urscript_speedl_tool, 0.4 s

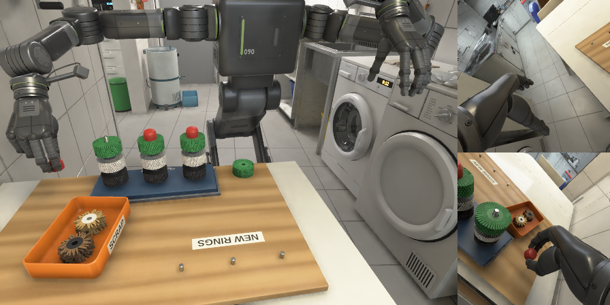R -379 308 494, 0 100 0, 36 0 -93, 20, tips 15 29 124, 24 65 125, 6 64 125, -10 42 57, -22 41 52. L 371 162 615, 0 100 0, -20 0 98, 96, tips 15 12 123, 21 -106 124, 4 -106 125, -13 -107 122, -28 -104 102. Base. Camera 421, 0 49 87, 100 -1 0

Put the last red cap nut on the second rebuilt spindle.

speedl(in_tool([0.063, 0.007, -0.083, 0.01, 0.00, -1.50]), a=5) # right
rq_move(241) # right
set_thumb([0.000, 0.000, 0.000]) # right
set_index([0.000, 0.000, 0.000]) # right
set_middle([0.000, 0.000, 0.000]) # right
set_ring([-0.001, 0.003, -0.001]) # right
set_little([0.000, 0.000, 0.000]) # right
speedl(in_tool([0.001, 0.000, 0.000, 0.00, 0.00, 0.00]), a=5) # left
rq_move(0) # left
set_thumb([0.000, 0.000, 0.000]) # left
set_index([0.000, 0.000, 0.000]) # left
set_middle([0.000, 0.000, 0.000]) # left
set_ring([0.000, 0.000, 0.000]) # left
set_little([0.000, 0.000, 0.000]) # left
set_base([0.000, 0.000, 0.000])
